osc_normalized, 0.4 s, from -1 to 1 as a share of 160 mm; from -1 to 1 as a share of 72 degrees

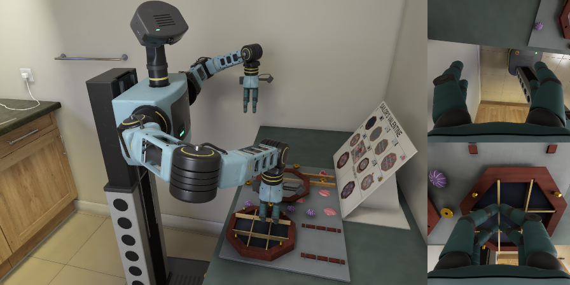R 415 -173 56, 0 0 -100, -9 -100 0, 0, tips 19 -6 130, 19 7 130, -19 7 131, -19 -7 131. L 319 360 221, 0 0 -100, 0 -100 0, 112, tips 19 66 131, 19 -66 131, -19 -66 131, -19 66 131. Base. Camera 403 -894 662, -18 88 -44, 98 18 -4

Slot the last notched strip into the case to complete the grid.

[0.000, 0.002, -0.042, 0.000, 0.000, 0.000, 1.00, 0.000, 0.000, 0.000, 0.000, 0.000, 0.000, 0.000, 0.000, 0.000, 0.000, 0.000, 0.000, 0.000, 0.000, 0.000, 0.000, 0.000, 0.000, -1.00, 0.000, 0.000, 0.000, 0.000, 0.000, 0.000, 0.000, 0.000, 0.000, 0.000, 0.000, 0.000, 0.000, 0.000, 0.000]
